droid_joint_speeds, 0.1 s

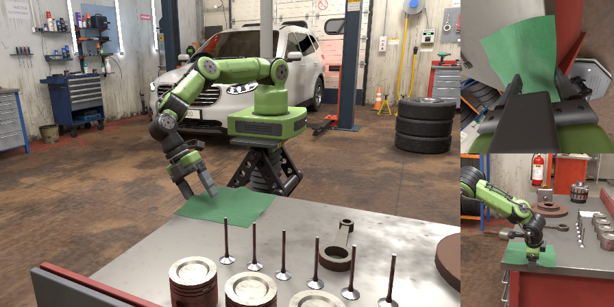R joints 114 83 33 52 5 57 -20, 22 -528 17, 53 0 -85, -85 0 -53, 68. Torso joints 327. Camera 518 -1287 410, -45 85 -29, 89 46 -3

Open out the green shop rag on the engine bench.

[0.02, 0.01, -0.02, -0.13, -0.02, 0.14, -0.02, 0.61, 0.000]
